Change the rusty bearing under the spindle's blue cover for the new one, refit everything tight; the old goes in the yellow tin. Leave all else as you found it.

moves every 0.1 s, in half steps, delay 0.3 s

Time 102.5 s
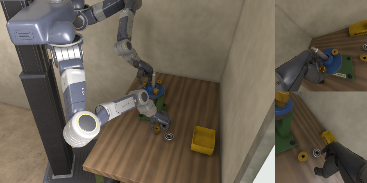C535 R530686441500600499599500512032t515514624i515579625m506543574r490540566l479539559e458620375 L511656497499600500407499464015t513474624i516433626m506456565r490459558l478460552e492564553

Lm500500502r500500502l500500502
L499498503t501500501m500500502r500500502
Lm500500502r500500502
Lt501500500l500500501
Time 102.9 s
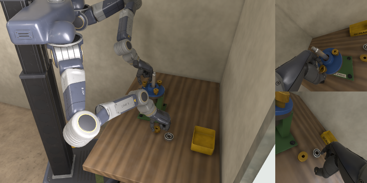C535 R530686441500600499599500512032t515514624i515579625m506543574r490540566l479539559e458620375 L511656497499600500407499464016t514475624i515431626m506456572r490460563l479461558e492563554

Lr500500501
Lt500494500i500506500
Lt500495500l501500500
Li500506500
L497500503t500499499i500502499
Lt501487496i502514495m500500499r500500499l500500499
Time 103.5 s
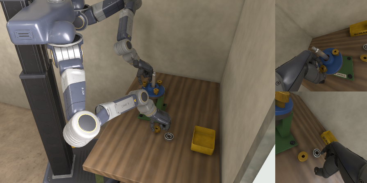C535 R530686441500600499599500512032t515514624i515579625m506543574r490540566l479539559e458620375 L511655497499600500407499464013t515473624i515433626m506457574r490460566l478461559e492563554

Lt503475491i505525490m500500497r500500497l500500497
Lt504466486i506533485
Li505531486m500500497r500500497
Lt504468487m500500497r500500497l501499498
L498498501m500500497l501499498
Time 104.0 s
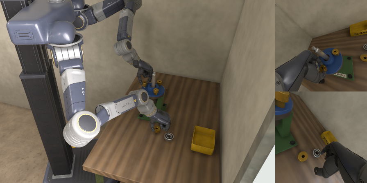C535 R530686441500600499599500512032t515514624i515579625m506543574r490540566l479539559e458620375 L511656498499600500407499464009t515470624i518437625m506456572r490460564l479461558e492563554

Lm500500497r500500497l501499498
Lm500500497l500500498
Lm500500497r500499497l500500498
L498498501500496500500
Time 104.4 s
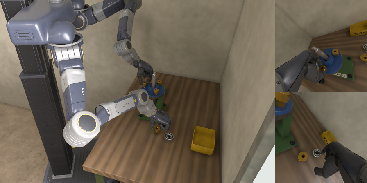C535 R530686441500600499599500512032t515514624i515579625m506543574r490540566l479539559e458620375 L511656497499600500407499464008t515470624i516437625m506456569r490460561l479460555e492563554

L498498501500486500500m500500497r500499498l500499498
L499498503499478498500
L499498503499470498500
L498498501500460500500t505468486m500499499r499499499l500499499e507510475
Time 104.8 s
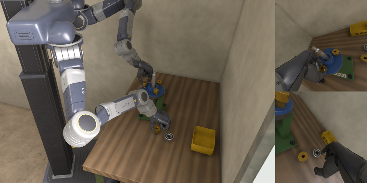C535 R530686441500600499599500512032t515514624i515579625m506543574r490540566l479539559e458620375 L511656497499600500408499461008t515470624i516437625m507456565r490459558l479460553e492564553

L499498503500448500500
L499498503500436500500e509522462
L498500501500422500500
L498500501500414500500e508530466
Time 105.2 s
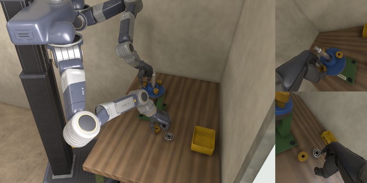C535 R530686441500600499599500512032t515514624i515579625m506543574r490540566l479539559e458621375 L511656497499600500421499438009t515470624i516437625m507456563r490458557l478458551e493566549

L497500503500412500500
L499500503500432500500e502512479
L499498503500470500500
hold
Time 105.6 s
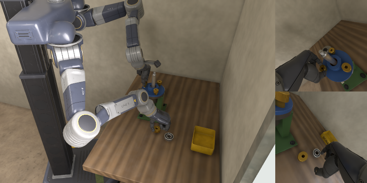C535 R530686441500600499599500512032t515514624i515579625m506543574r490540566l479539559e458620375 L511655497500600500471499404008t517469624i515437625m507455563r490458556l478458551e495572541

hold
Lt502469487r500499499
hold
L499494503
L499492503
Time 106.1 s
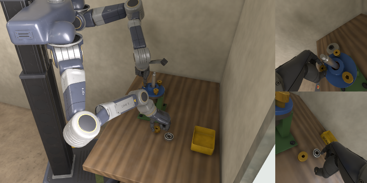C535 R530686441500600499599500512032t515514624i515579625m506543574r490540566l479539559e458621375 L511655497500600500493500400008t517469624i515437625m507455563r490458556l478458551e495573538

hold
L496494501
L496492501
L498492501
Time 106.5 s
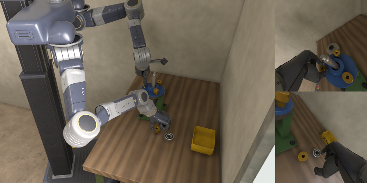C535 R530686441500600499599500512032t515514624i515579625m506543574r490540566l479539559e458621375 L511655498500600500492500400008t517469624i515437625m507455563r490457556l478458551e495573538

Lt501469487i506532485
L498496501
hold
L497498503
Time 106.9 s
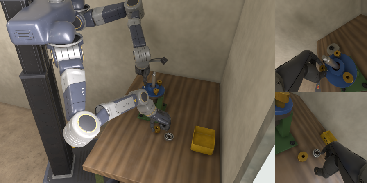C535 R530686441500600499599500512032t515514624i515579625m506543574r490540566l479539559e458620375 L511654497500600500492500400008t517469624i515437625m507455563r490457556l478458551e495572538

hold
L499496503
L498482501e494480495
L496466501e489460493
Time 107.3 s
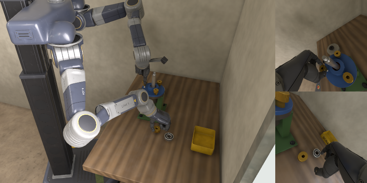C535 R530686441500600499599500512032t515514624i515579625m506543574r490540566l479539559e458620375 L511653498500600500492500400008t516469624i515437625m507455563r490457556l478458551e495572538

L496444501e487454500
L501428504e486456509
L515422514500510500500e483456520
L528426523500522500500e487468533
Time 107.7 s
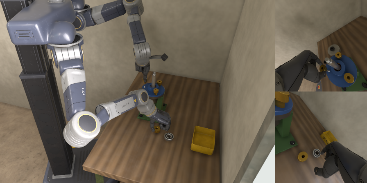C535 R530686441500600499599500512032t515514624i515579625m506543574r490540566l479539559e458621375 L511648497500600500492500400008t516469624i515437625m507455563r490457556l478458551e494568538

L539446532500528500500e495488544
L547470536500532500500e500504546
L549486535500534500500
L548494533500534500500e497506543
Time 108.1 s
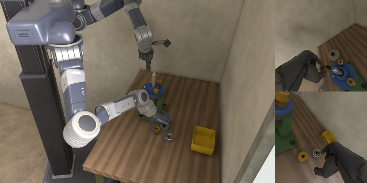C535 R530686441500600499599500512032t515514624i515579625m506543574r490540566l479539559e458621375 L516632500500600500481499402008t516469624i515437625m507455563r490457556l478458551e490558543

L546496534499536498500
L547498536499536498500
L547498536500534500500
L547500536502534499500
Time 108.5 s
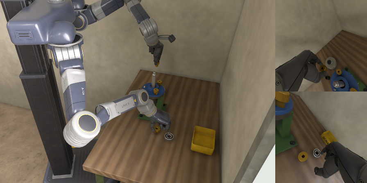C535 R530686441500600499599500512032t515514624i515579625m506543574r490540566l479539559e458621375 L528629508499600499457499410008t516469624i515437625m507455563r490457556l478458551e490559553

L549506535501534497500e495520544
L546512534499534498500t501469487e496530547
L546526534500534500500e495530544
L544544534500532500500e496530535
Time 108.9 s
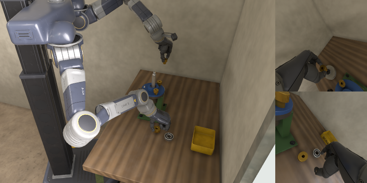C535 R530686441500600499599500512032t515514624i515579625m506543574r490540566l479539559e458621375 L539629515499600500434500425008t516469624i515437625m507455563r490457556l478458551e488559562

L536568528499526498500e502542527
L526586521499520498500e507548517
L517594514500514500500e511554507
L514596510500510500500e511554501
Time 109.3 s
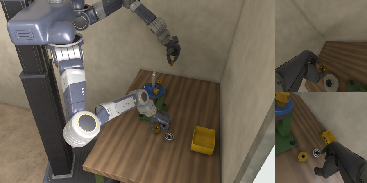C535 R530686441500600499599500512032t515514624i515579625m506543574r490540566l479539559e458621375 L550637523499600501417499444008t515469624i516437625m507455563r490457556l478458551e487566571

L512598511499510498500e510558499
L512598511499510498500e508558498
L510598512500510500500e506558494
Re503502501 L512596511500510500500e505560490
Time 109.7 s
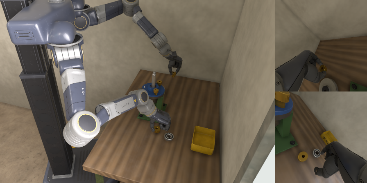C535 R530686441500600499599500512032t515514624i515579625m506543574r490540566l479539559e458621375 L554659525499600501412499453008t515469624i516437625m507455563r490457556l478458551e489577574

L511588509499510498500e506556486
L509578508499508498500e502550487
L506558506499506498500e502540487
L504538505
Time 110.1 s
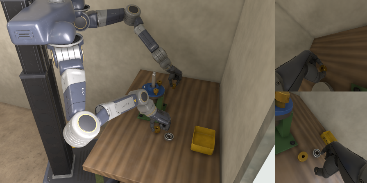C535 R530686441500600499599500512032t515514624i515579625m506543574r490540566l479539559e458621374 L557681528499600501408499460008t515469624i516437625m507455563r490457556l478458551e491590572

L501518502
L498504501500500500500
hold
hold
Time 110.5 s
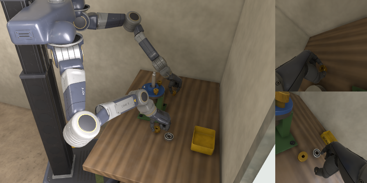C535 R530686441500600499599500512032t515514624i515579625m506543574r490540566l479539559e457621375 L559693529499600501407499464008t515469624i516437625m507455563r490457556l478458551e491599570

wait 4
L498500501
L498504501
L498508501499502498500
L498510501
L496510501
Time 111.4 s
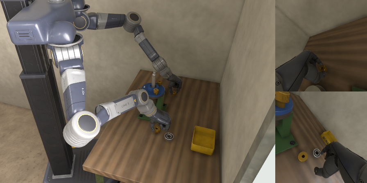C535 R530686441500600499599500512032t515514624i515579625m506543574r490540566l479539559e458621375 L559693529499600501407499464008t515469624i516437625m507455563r490457556l478458551e491599570

L496508501
L498508501
L498508501
L498506501
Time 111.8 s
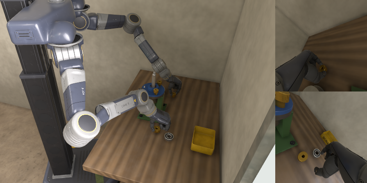C535 R530686441500600499599500512032t515514624i515579625m506543574r490540566l479539559e458621375 L559696529500600500407500465008t515469624i516437625m507455563r490457556l478458551e491601569

hold
hold
Le495516504
Le487536512
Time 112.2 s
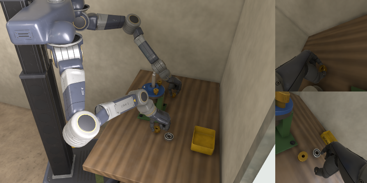C535 R530686441500600499599500512032t515514624i515579625m506543574r490540566l479539559e458621375 L559697529500600500407500464008t515469624i516437625m507455563r490457556l478458551e491602569

Le478552517
Le475560514
Le474562510
Lt504469487e473560507
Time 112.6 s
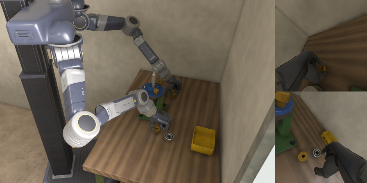C535 R530686441500600499599500512032t515514624i515579625m506543574r490540566l479539559e458621375 L559697528500600501406500465008t514469624i515437625m507455563r490457556l478458551e489605570

Le471560501
Le471560494
Le470558491
Le472552486
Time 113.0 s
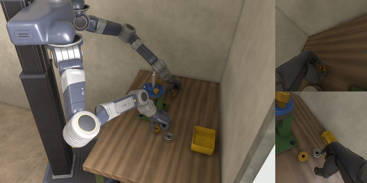C535 R530686441500600499599500512032t515514624i515579625m506543574r490540566l479539559e458621375 L559697528500600500406500465008t514469624i516437625m507455563r490457556l478458551e484617573

hold
hold
hold
L498498501
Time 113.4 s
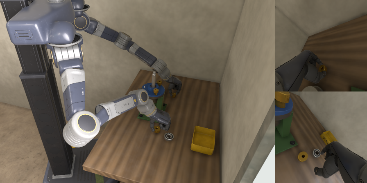C535 R530686441500600499599500512032t515514624i515579625m506543574r490540566l479539559e458621375 L559697528500600500406500465008t514469624i516437625m507455563r490457556l478458551e478629572

hold
hold
hold
hold
L499504503t502482494i503519493
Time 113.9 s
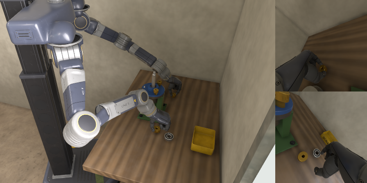C535 R530686441500600499599500512032t515514624i515579625m506543574r490540566l479539559e458621375 L559696528500600500406500465008t515469624i516437625m507455563r490457556l478458551e477630572

L497506503t500498500i500502500
Lt500501500i500499500
L496502501t500502500i500497500
L498488501t500503500i500497500
L497466499500504500500t500507500i500493500m500501502r500501502l500501501
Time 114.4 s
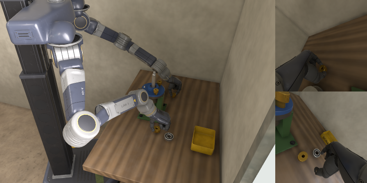C535 R530686441500600499599500512032t515514624i515579625m506543574r490540566l479539559e458621375 L559697529500600500406500465010t515471624i515436625m507455563r490457556l478458551e477630572

L492444496500524500500t500507500m500501506r500501504l500502504
L486432490500546500500t500505500i500496500m500502507r500503504l501503504e492470547
L483426486500562500500m500501507r500501506l501501505e490460556
L481422487498568501500m500500505r500501503e490456554
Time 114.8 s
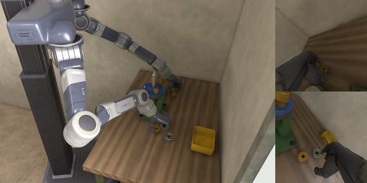C535 R530686441500600499599500512032t515514624i515579625m506543574r490540566l479539559e458621375 L559692528500600500405500468018t515476624i515430625m507456564r490458557l478459551e477629573

L481418485499570503500m500499504r500500502l500500503
L482418483500572500500r500500502l501501502
L479420481500572500500l500500502
L477424480498572501500r500500502
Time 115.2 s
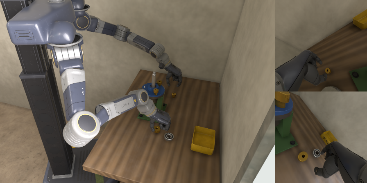C535 R530686441500600499599500512032t515514624i515579625m506543574r490540566l479539559e458621375 L555676525500600500401500515022t515479624i515428625m507457572r490460562l478460557e475621585

L473436475498572501500r500500502l500500501
L466448467501572502500
L455460458501572502500e520486483
L449472451500572500500e521492479
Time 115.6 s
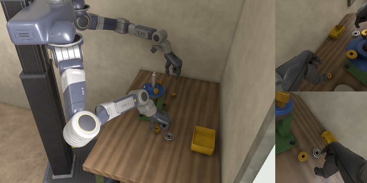C535 R530686441500600499599500512032t515514624i515579625m506543574r490540566l479539559e458621375 L551659521500600500424500565022t515479624i515428625m507457574r490460564l478461559e474612591

L443486447500570500500e523500472
L441494445498566501500e525502467
L453498456498552501500e521504468
L468500470500534500500
